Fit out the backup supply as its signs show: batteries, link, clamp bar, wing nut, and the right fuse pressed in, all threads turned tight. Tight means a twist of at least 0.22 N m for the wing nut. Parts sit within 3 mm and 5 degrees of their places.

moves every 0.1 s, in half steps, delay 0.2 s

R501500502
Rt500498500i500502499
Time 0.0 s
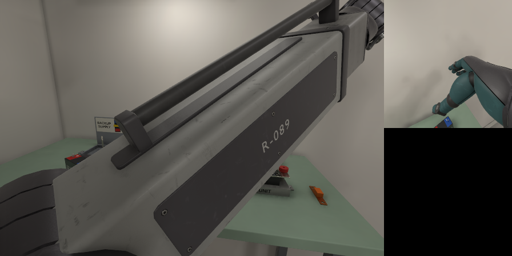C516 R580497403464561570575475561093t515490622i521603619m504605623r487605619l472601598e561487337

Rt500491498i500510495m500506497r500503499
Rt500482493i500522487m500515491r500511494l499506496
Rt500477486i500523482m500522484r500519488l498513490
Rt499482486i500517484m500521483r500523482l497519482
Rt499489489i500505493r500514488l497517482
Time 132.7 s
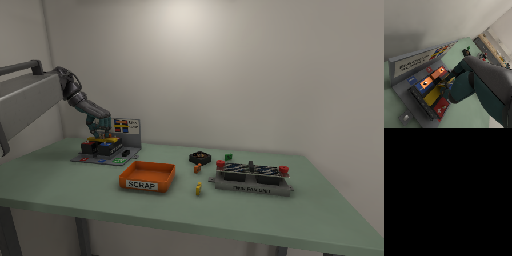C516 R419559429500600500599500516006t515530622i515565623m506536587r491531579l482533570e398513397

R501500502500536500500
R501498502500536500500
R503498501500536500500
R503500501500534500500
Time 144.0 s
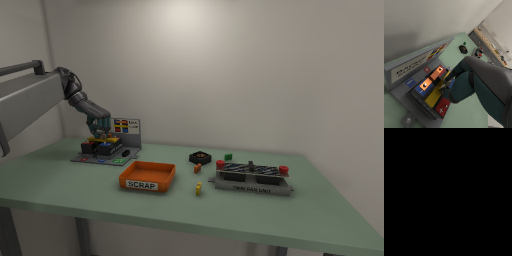C516 R419559429500600500600500501005t515530622i515565623m506536587r491531579l482533570e397513400

R503500501498534501500
R503498501498520501500
hold
R502500499t501500500i499500500
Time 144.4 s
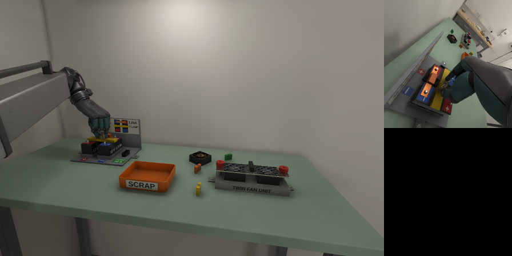C516 R419559429500600500596500473006t514530622i516565623m506536587r491531579l482533570e397513408

hold
R502500499500498500500
R503498501500492500500
R503498501500484500500
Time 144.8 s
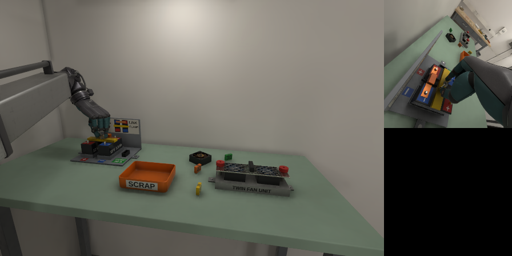C516 R419559429500600500596500472006t515530622i515565623m506536587r491531579l482533570e397513409

R503498501501474502500
R503494501503466501500
R502486499502456499500
R502480499500448500500
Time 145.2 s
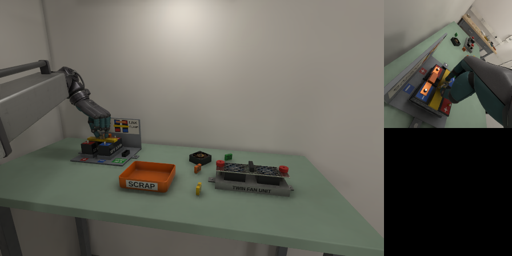C516 R419558429500600500599500487006t515530622i515565623m506536587r491531579l482533570e397513406

R502478499500446500500
R503480501500446500500
R503486501500446500500
R503492501503446501500
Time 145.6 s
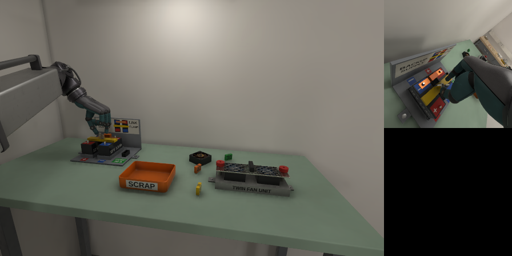C516 R419554429500600500597500525006t515530622i515565623m506536587r491531579l482533570e398510396

R502496499503446501500
R502500499500446500500
R503500501500446500500
R503500501501444502500
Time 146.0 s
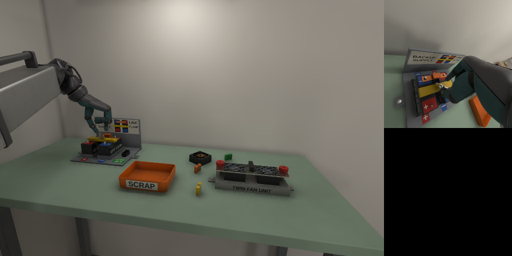C516 R419553429500600501579499562006t515530622i515565623m506536587r491531579l482533570e404508386

R503500501501446502500
R504500500501446502500
R503500501501446502500
R503500501500446500500
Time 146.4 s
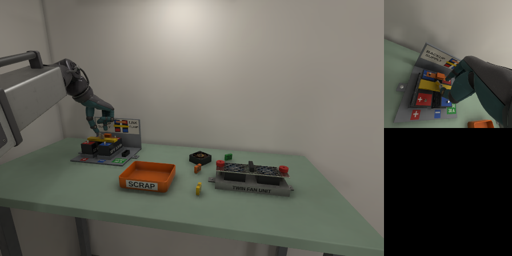C516 R419553430500600500547499588006t515530622i515565623m506536587r491531579l482533570e412508379

R502500499500446500500
R503500501501444502500
R503500501501446502500
R503500501498446501500
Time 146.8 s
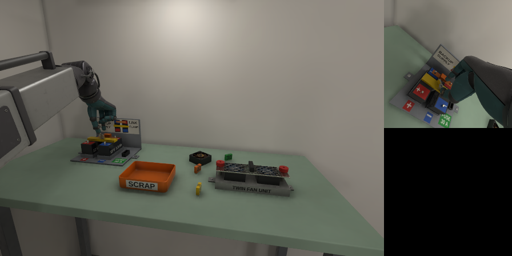C516 R419553429500600501507499600006t515530622i515565623m506536587r491531579l482533570e422509377

R503500501498444501500
R503500501500446500500
R503500501501446502500
R503500501498446501500
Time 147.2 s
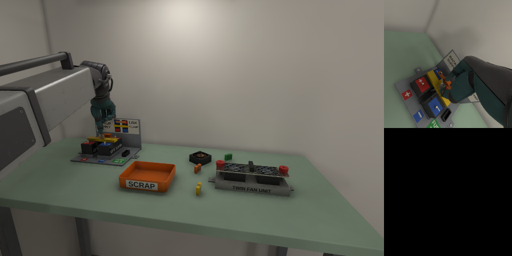C516 R419553430500600501466499594006t515530622i515565623m506536587r491531579l482533570e431509379

R503500501500444500500
R502500499502444496500
R501500497508448493500
R502500499511450491500
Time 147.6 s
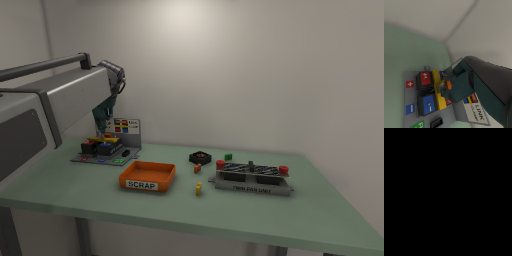C516 R419553430501600502431499573006t515530622i515565623m506536587r491531579l482533570e439508386

R503500498516448491500
R503502498517448493500
R502502496517450493500
R501502497516454495500
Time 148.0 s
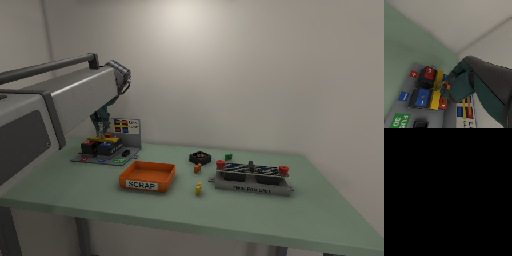C516 R419553429505599513409499541006t515530622i515565623m506536587r491531579l482533570e442508390

R503504498512458497500
R503504498509462499500
R502502499504472500500
R503502501502478499500
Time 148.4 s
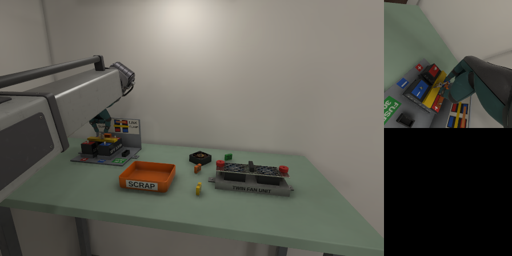C516 R419554429502597525400500508006t515530622i515565623m506536587r491531579l482533570e444509393

R503502501500482500500
R504500500498488501500
R504500500
R503500501
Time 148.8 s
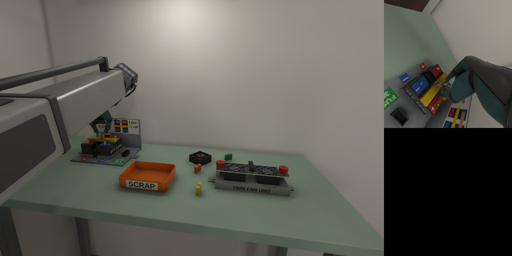C516 R418554429498596526400500491006t515530622i515565623m506536587r491531579l482533570e445510397

hold
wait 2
R503504501
R503506501
R504506500
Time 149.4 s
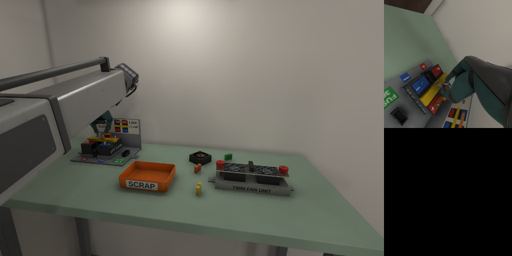C516 R419554429498597526400500490006t515530622i515565623m506536587r491531579l482533570e446510398

R503506498
R502508499
R501508502
R503508501
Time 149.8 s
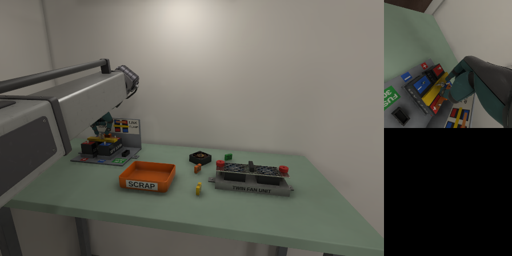C516 R419556429498597526400500490006t515530622i515565623m506536587r491531579l482533570e446511398

R502508499
R502508499
R503506501
hold
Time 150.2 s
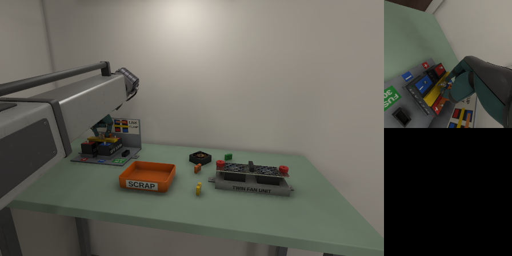C516 R419558429498597526400500490006t515530622i515565623m506536587r491531579l482533570e446513398

R503500501
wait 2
R502500499500514500500
R500500500500528500500
R500498500498534501500
